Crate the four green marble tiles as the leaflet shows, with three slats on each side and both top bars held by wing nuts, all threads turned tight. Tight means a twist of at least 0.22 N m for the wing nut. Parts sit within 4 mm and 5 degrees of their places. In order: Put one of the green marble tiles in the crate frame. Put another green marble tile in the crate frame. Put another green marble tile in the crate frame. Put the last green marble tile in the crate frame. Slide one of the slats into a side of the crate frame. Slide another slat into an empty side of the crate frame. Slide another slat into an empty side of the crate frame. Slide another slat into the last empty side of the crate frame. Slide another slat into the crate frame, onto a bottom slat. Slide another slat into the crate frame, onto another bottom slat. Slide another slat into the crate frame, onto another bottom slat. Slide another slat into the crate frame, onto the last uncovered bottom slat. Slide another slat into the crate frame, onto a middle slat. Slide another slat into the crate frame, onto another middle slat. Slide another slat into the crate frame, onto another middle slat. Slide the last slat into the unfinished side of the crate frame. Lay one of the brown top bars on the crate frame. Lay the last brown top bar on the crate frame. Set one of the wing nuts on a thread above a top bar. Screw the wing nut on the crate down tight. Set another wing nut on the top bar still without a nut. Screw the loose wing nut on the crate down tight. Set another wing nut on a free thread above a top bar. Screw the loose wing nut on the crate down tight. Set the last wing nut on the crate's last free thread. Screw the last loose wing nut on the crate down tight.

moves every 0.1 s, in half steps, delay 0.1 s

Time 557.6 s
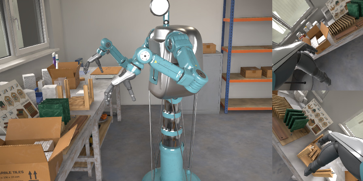C516 R421598712500600500402500479096t515488623i521606624m504606625e487597751 L483592525500600500598500521096t515512623i521394624m504394625e568577544

hold
R499500496500494500500 L494488502499500502500
R495502489500486500500 L485470506497502503500
R489504482500476500500 L478446510493502506500
R485506475500466500500 L472428511489504507500
R483508467500458500500 L471408514486502510500
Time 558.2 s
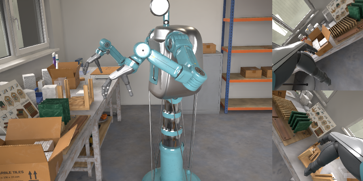C516 R419599709500600500407500463096t515488623i521606624m504606625e486596751 L478582526496600495598504519096t515512623i521394624m504394625e565571541

R482508461500450500500 L473390517485502512500
R481508459498446501500 L482380517483498513500
R479508458498444501500 L494374516481496513500
R478510456500444500500 L510372514481492513500
R478508456500442500500 L523372510481488515500
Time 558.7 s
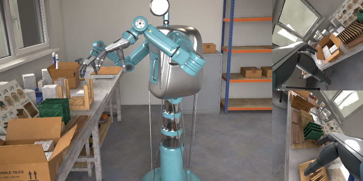C516 R414601698500600500435500424096t515488623i521606624m504606625e479591748 L475551530486597479596518520096t515512623i521394624m504394625e563550535

R481508459500444500500 L538378504484482517500
R482508461498450501500 L554384500484478517500
R483508467498458501500 L569394496486474518500
R487506472501466502500 L584404490489468520500
R492504484501476502500 L597418485495464520500
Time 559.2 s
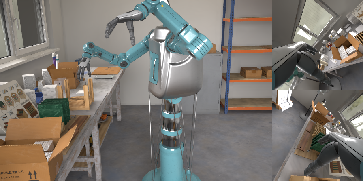C516 R409603689500600500472500404096t515488623i521606624m504606625e471583741 L490521529478590462586537536096t515512623i521394624m504394625e568538535

L609432484499462521500
R500500500 L593454486501470518500
L562478490501480512500
L535494493504486507500e501510502
Re501500502 L527498493503490505500e513502501
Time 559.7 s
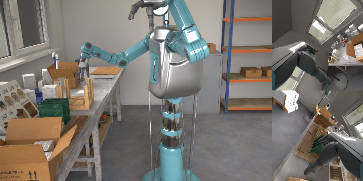C516 R409603688500600500476500403096t515488623i521606624m504606625e471582740 L509510526474586457569548554096t515512623i521394624m504394625e566542535

R500500500e501500502 L528498495503490503500e523500502
Re501502496 L530496494503490505500e526498504
L528494495502492506500e528498505
L528494495502492506500e526498504
Re500500500 L528496497504490507500e524500504
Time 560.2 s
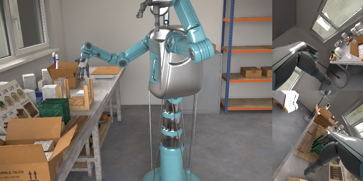C516 R409603688500600500476500403096t515488623i521606624m504606625e471582739 L517509524473586457562550561096t515512623i521394624m504394625e572542536

L532500496504490509500e528502505
L534502495504490509500e533504506
L536502495504490507500e531504507
Re500504500 L535502493506488509500e527506508
L535502493506488509500e529506507
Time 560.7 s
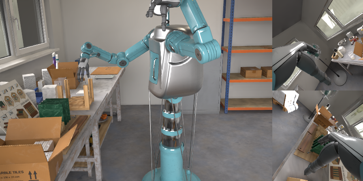C516 R409603688500600500476500403096t515488623i521606624m504606625e471582739 L525509523470586458552551568096t515512623i521394624m504394625e580543538

L538506494507488511500e534512510
L542508495507488513500e532516512
L531506498506490509500e520512507
L512502499
hold
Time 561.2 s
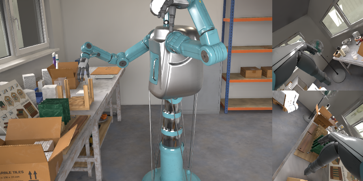C516 R409603688500600500476500403096t515488623i521606624m504606625e471583739 L533510522467585460542551575096t515512623i521394624m504394625e586546540

hold
hold
B502501501
B511504506
B524510513
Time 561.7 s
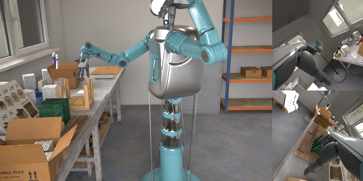C516 R408603686500600500477500403096t515488623i521606624m504606625e469583737 L533510522468585459541551575096t515512623i521394624m504394625e585546539

B536515519
B546519524
B553522527
B556524529
B556524530
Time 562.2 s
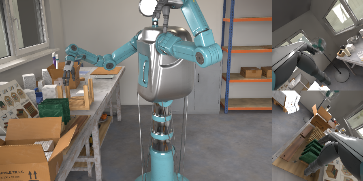C516 R385603657500600500486500401096t515488623i521606624m504606625e441583713 L524510504471586457534551579096t515512623i521394624m504394625e575546526

B552522528
B546519525
B537515520
B525510513
B511505506
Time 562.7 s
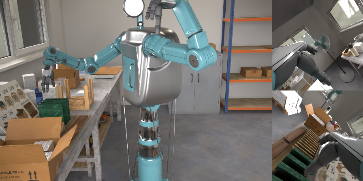C516 R366603627500600500494500400096t515488623i521606624m504606625e418583689 L518511486475586455528551581096t515512623i521394624m504394625e567546514

hold
hold
hold
hold
hold
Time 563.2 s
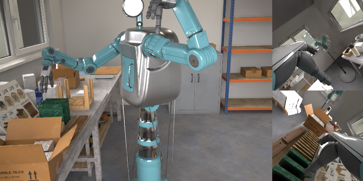C516 R366603627500600500494500400096t515488623i521606624m504606625e418583688 L518511487475586455528551581096t515512623i521394624m504394625e567546514

hold
hold
hold
hold
hold
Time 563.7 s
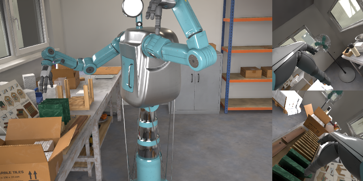C516 R366603627500600500494500400096t515488623i521606624m504606625e418583688 L518511487475586455527551581096t515512623i521394624m504394625e567546514

Ri501500500
Ri502500500m501500500
Ri502500500m502500500
Rm502500500
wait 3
R500520500t500501500i500497501m500499500
R500544500t500506501i500490501m500493500
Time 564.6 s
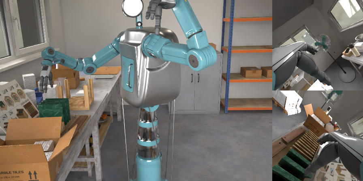C516 R366604627500600500494500400096t515488623i523605625m506606625e418583688 L518511487475586455527551581096t515512623i521394624m504394625e567546514

R500566500t500511501i500486501m500488500
R498574501t500515501i501488500m500488500
R500568500t500513500i501490500m500488500
R500554500t500512500i500489500m500488500
R500530500t500513500i500489500m500488500
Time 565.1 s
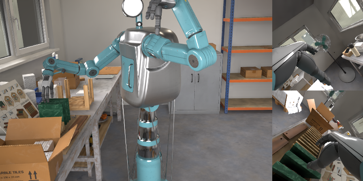C516 R366621627500600500494500400064t515507624i524585626m506588625e422588689 L518511487475586455527551581096t515512623i521394624m504394625e567546514

Rt500512500i500489500m500488500
Rt500510500i500488500m500488500
Rt500509500i500489500m500488500
Rt500509500i500494500m500495500
R500500500t500503500i500497500m500495500
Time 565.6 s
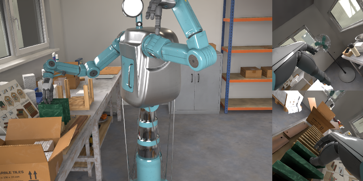C516 R366622627500600500494500400031t515523625i524568626m506570625e422589689 L518511487475586455527551581096t515512623i521394624m504394625e567546514

Rt500504500
Rt500503499i500497499m500497499
R499510498t500502500i500499500m500499500
R499528498
R499540498i500501500
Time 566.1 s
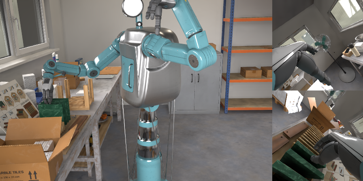C516 R366625626500600500494500400025t515527624i524566626m506567625e422589688 L518511487475586455527551581096t515512623i521394624m504394625e567546514

R500540500
R501528502t500505500i500496500m500495500
R502514506t500508498i499496499m500496499
Rt501515496i499492498m500493497
Rt502523491i498488496m500489495
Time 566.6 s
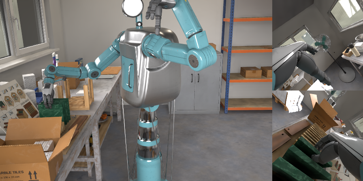C516 R366631627500600500494500400013t515534623i523562624m506562624e424591689 L518511487475586455527551581096t515512623i521394624m504394625e567546514

Rt503525490i498486496m500488495
Rm499489495
Rt503524490i498487495m499489495
Rt503525489i498486495m499488495
R500496500
R500490500
R500478500
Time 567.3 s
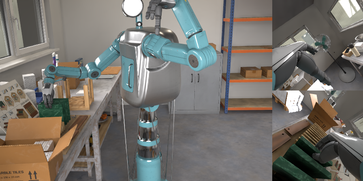C516 R366631627500600500494500400009t515536623i523560625m506560624e424591689 L518511487475586455528551581096t515512623i521394624m504394625e567546514

R500462500
R499440498
R499422498
R500396500
R500380500
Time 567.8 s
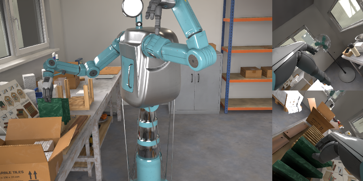C516 R366616627500600500494500400010t515536623i523560625m506560624e421587689 L518510487475586455528551581096t515512623i521394624m504394625e567546514

R502374506
R502376516
R505384534
R506400554
R508424579e487466563
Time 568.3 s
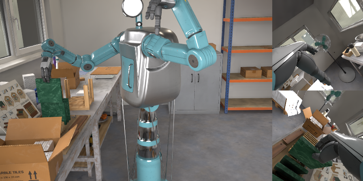C516 R367586634500600500494500400010t515536623i523560625m506560624e414576692 L518511487475586455528551581096t515512623i521394624m504394625e567546514

R512444600e497466598
R516466618501498498500e512470617
R517482630e527474621
R516492634500496500500e539476618
R516494634e546480606
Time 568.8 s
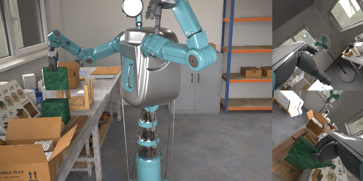C516 R370579664500600500496500400009t515536623i523560625m506560624e418569720 L518510487475586455528551581096t515512623i521394624m504394625e567546514

R516496634
R516496634501498498500e551474586
R516494634501496498500e555458585
R517494636
R516494634500498500500
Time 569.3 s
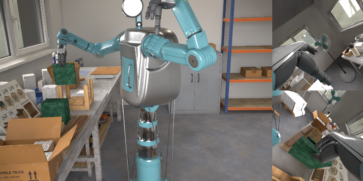C516 R374579699500600500498500400009t515536623i523560625m506560624e432561743 L518510487475586455528551581096t515512623i521394624m504394625e567546514

R518496634
R518498632502498499500e545446546
R517502630502496499500e538446536
R517514620
R514534602
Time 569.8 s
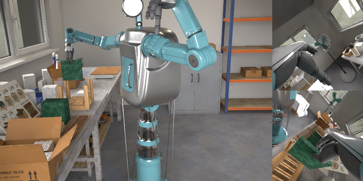C516 R378581733500600499500499400009t515536623i523560625m506560624e442550753 L518510487475586454528551581096t515512623i521394624m504394625e567546514

R510556580
R509576558
R507590535502498499500
R504598515
R503590503
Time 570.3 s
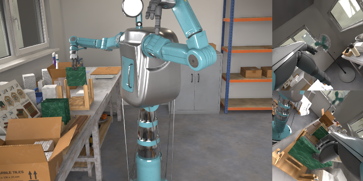C516 R380602747500600499501499400009t515536623i523560625m506560624e443557753 L518510487475586455528551581096t515512623i521394624m504394625e567546514

R502572499
R502550499
R499530498
R499514498
hold
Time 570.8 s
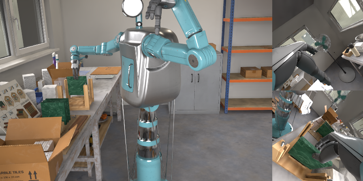C516 R380616747500600500501500400009t515536623i523560625m506560624e442563750 L518510487475586454528551581096t515512623i521394624m504394625e567546514

hold
hold
hold
hold
R502492499
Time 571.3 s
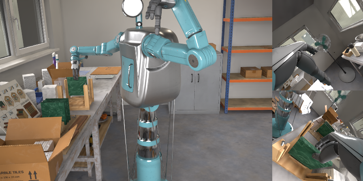C516 R380616747500600500501500400009t515536623i523560625m506560624e442563750 L518510487475586454528551581096t515512623i521394624m504394625e567546514

hold
hold
hold
R501496498
R503500497
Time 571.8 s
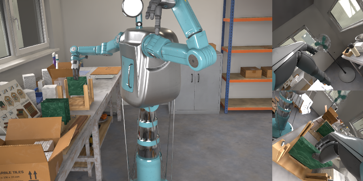C516 R380616747500600500501500400009t515536623i523560625m506560624e442563750 L518510487475586454528551581096t515512623i521394624m504394625e567546514

R501504498
R501504498500502500500
R499506498
R502508499
R500510500
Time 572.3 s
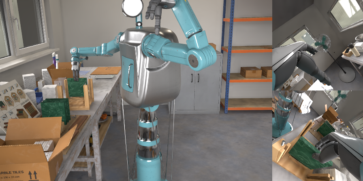C516 R380619747500600500500500400009t515536623i523560625m506560624e443565750 L518510487475586454528551581096t515512623i521394624m504394625e567546514

R500512500
R499516498
R501518498
R502514499
R500508500
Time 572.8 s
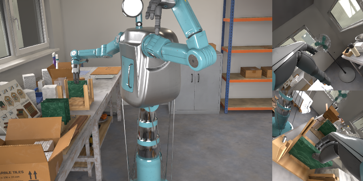C516 R381625747500600500500500400009t515536623i523560625m506560624e442567748 L518510487475586454528551581096t515512623i521394624m504394625e567546514

R500500500
R500496500
hold
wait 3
R501500498t501513496i499492498m500494498
R501500496t501500500i500499500m500499500
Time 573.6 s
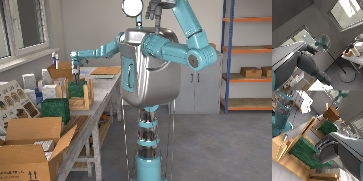C516 R380625747500600500500500400010t515536623i523560625m506561624e442568748 L518510487475586454528551581096t515512623i521394624m504394625e567546514

R501500496t500499500i500501500m500501500
R501498498t500499500i500502500m500502500
R501480498t500499500i500502500m500502500
R499458498t500501500i500500499m500500499
R500434492t500497500i500503500m500503500e509466520
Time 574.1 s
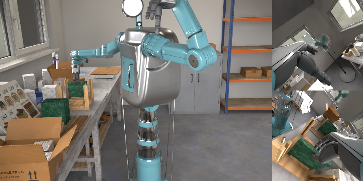C516 R381621746500600500500500400015t515533624i523562625m506563625e443566749 L518511487475586455527551581096t515512623i521394624m504394625e567546514

R498426478t500496500i500503500e512462522
R492442438t500495500i500503500
R486470398500502500500t500496500i501502500m500502500
R484490374
R484498366498502501500
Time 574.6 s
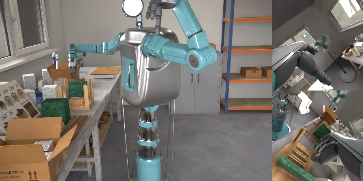C516 R378609727500600501499501400024t515528624i524566625m506566625e444563752 L518511487475586454527551581096t515512623i521394624m504394625e567546514

R483500364498504501500t500499501m500500501
R484502366
R481504364498502501500
R481508364
R482512366498502501500
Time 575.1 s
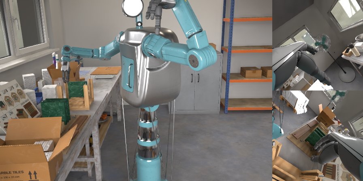C516 R374610692500600501497501400025t515527625i524566625m507566626e436573741 L518511487476586454527551581096t515512623i521394624m504394625e567546514

R482514366
R482516366498502501500
R484516368
R485518370499502502500
R484518374501504502500
